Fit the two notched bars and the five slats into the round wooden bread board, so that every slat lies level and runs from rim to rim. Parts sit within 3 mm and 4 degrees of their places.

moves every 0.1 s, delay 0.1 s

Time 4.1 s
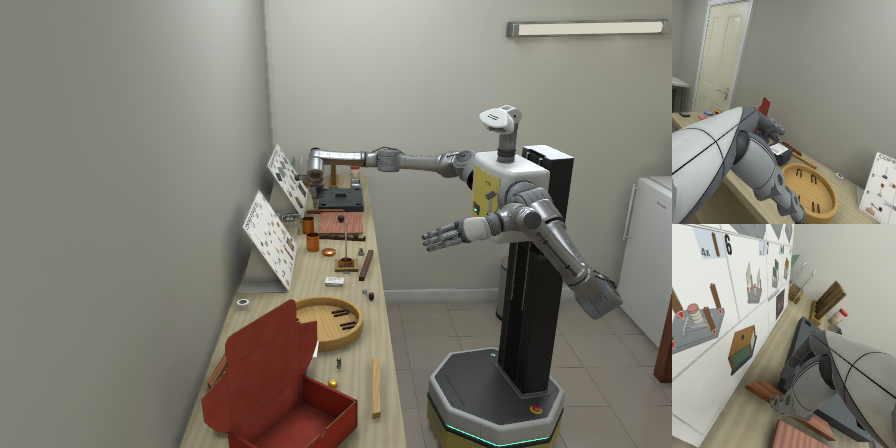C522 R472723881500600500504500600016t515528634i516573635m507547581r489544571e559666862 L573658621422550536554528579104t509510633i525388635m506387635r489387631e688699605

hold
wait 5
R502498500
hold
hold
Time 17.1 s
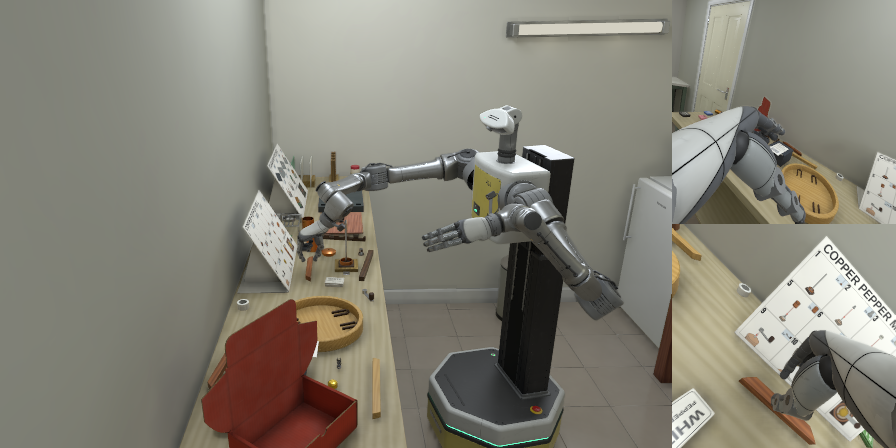C522 R475713718495599510400495493007t516534633i517568634m507547579r489544570e539661796 L573658620422550536554528579104t509510633i525388635m506387635r489387631e688699604

R511479529504519499500m500500502
R511484529505519498500
R512488529505519498500
R512490529505519498500e500483500 Le498500500
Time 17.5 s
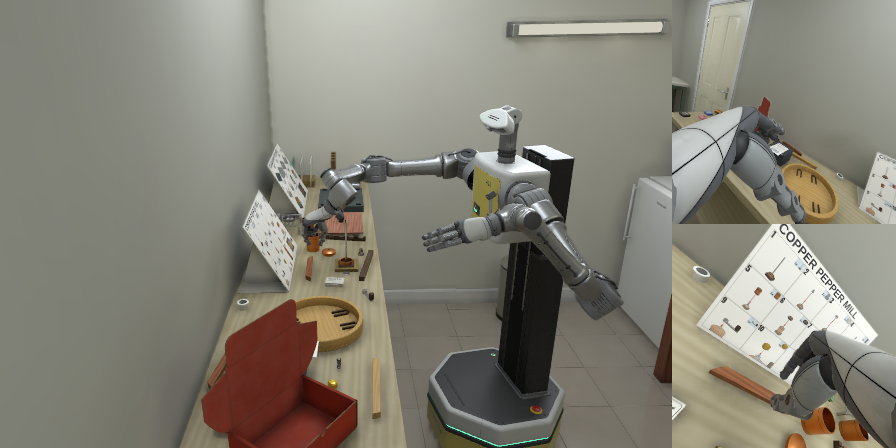C522 R479706728499599516401496516015t515528634i516572636m507547580r489544571e538657798 L573658620422550536554528579104t509510633i525388635m506387635r489387631e688699604

R511491530505519498500e500477499
R511492530505519497500e502475501
R511494530504519497500e502477501
R511495530504519497500e502479500
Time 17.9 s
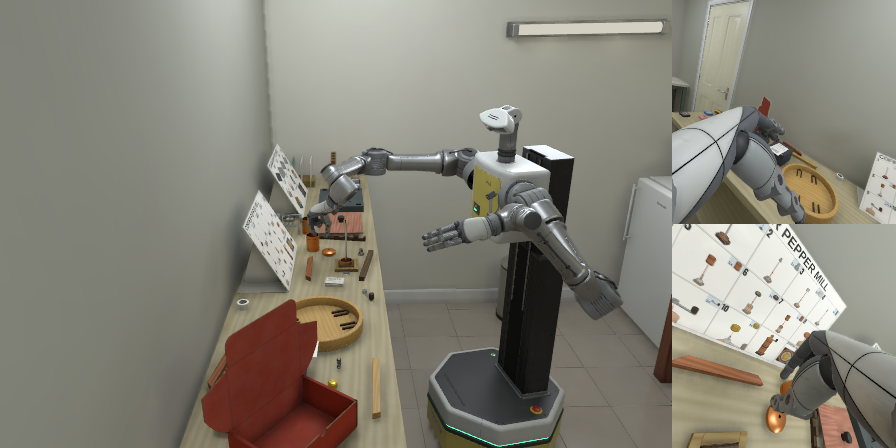C522 R484702740506598521409497542015t515528634i516572636m507547580r489544571e538648800 L573658620422550536554528579104t509510633i525388635m506387635r489387631e688699605

R511496530504519497500e502480499
R511497530503519496500e502481500
R511498531503519496500e502484501
R511499531503519496500e502487502
